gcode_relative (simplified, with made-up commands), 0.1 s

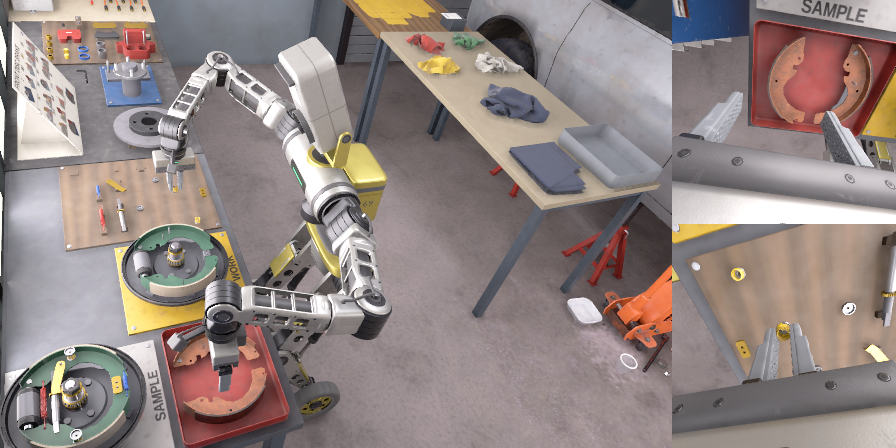R 400 -227 102, 0 -1 -100, 100 2 0, 15. L 421 453 206, 0 0 -100, -7 -100 0, 90. Base. Camera 572 998 1165, -38 -62 -68, -91 36 18

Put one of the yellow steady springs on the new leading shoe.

T1 G91 G1 X1.9 Y22.3 Z6.3 A0.0 B0.0 C0.0 S0.2
